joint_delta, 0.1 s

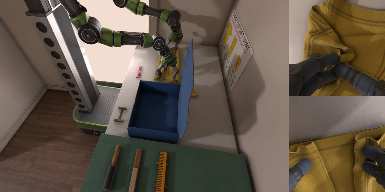R joints -15 15 67 -17 -46 -153, 607 -107 24, 0 0 -100, -100 8 0, 67, tips 0 -43 145, 12 42 146, -12 42 146. L joints -8 25 57 -11 -64 -158, 588 155 33, -35 -1 -94, 92 20 -34, 0, tips 0 5 141, 12 -6 144, -12 -5 143. Torso joints 740. Base. Camera 625 -883 730, -14 63 -76, 98 19 -2

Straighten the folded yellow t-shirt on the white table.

R500490550510462485501t500500500i500501500m500501500 Lt500485492i500513494m500512494 B500500500
